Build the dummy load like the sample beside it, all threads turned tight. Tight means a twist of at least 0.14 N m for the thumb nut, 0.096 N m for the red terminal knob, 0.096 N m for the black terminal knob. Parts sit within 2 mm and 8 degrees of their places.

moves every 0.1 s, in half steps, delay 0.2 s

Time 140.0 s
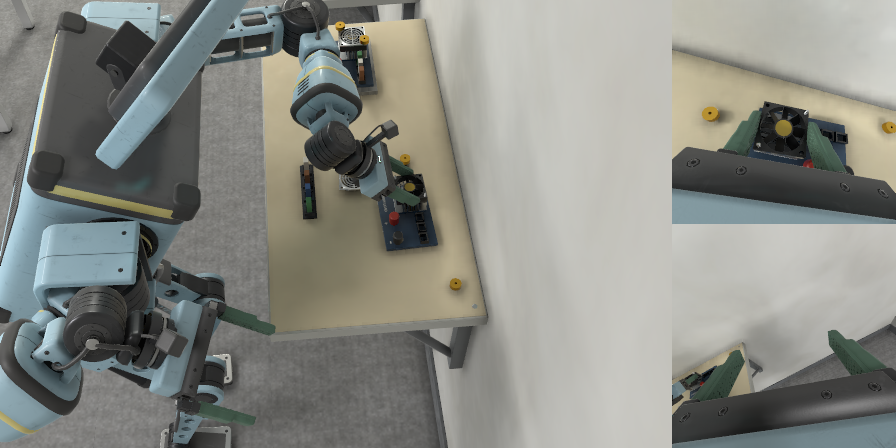C555 R468731357586550491482513402110e359742335 L527803486572569508511500401059e474762558

L500500500
hold
hold
L496486500
L490474499500502500500
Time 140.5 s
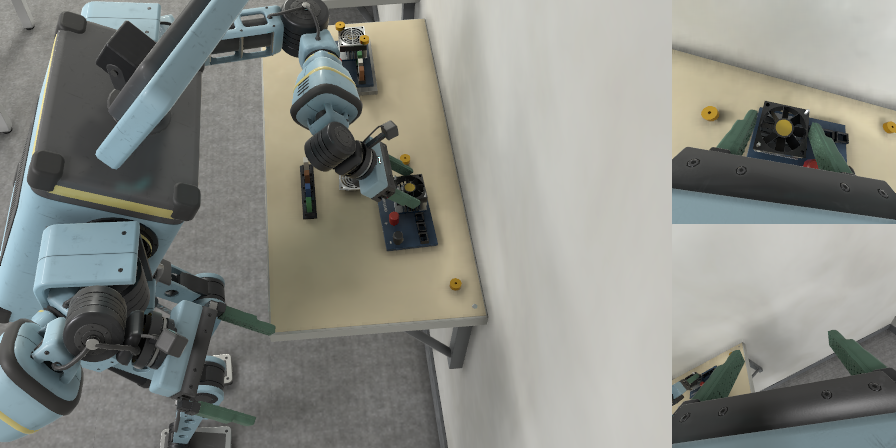C555 R468731357586550491482513402110e359742335 L527804486572569508511500401068e474762558

L488466500500508500500
L488464502500516500512
L487470505499524498500
L485480506501530497500
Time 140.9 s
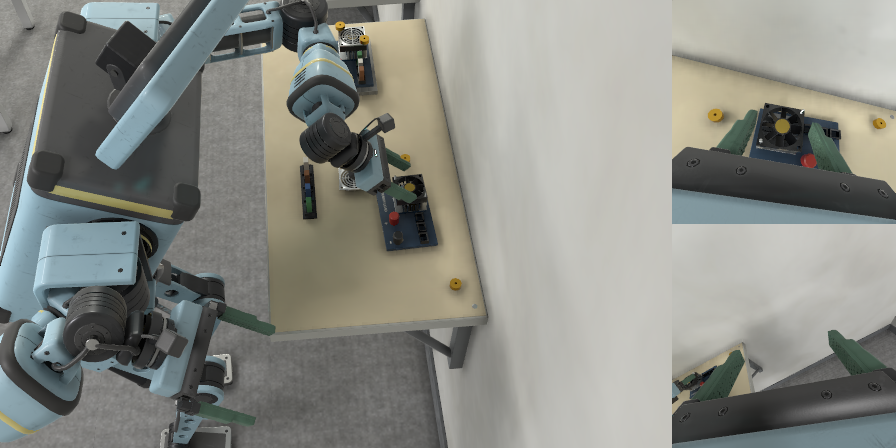C555 R468731357586550491482513402110e359742335 L525798486573569504506500400068e474760559

L484486509501534497500e473486554
L484488512498534497500e468484557
L483492514498534497500e464490558
L483494514499536498500e459498558
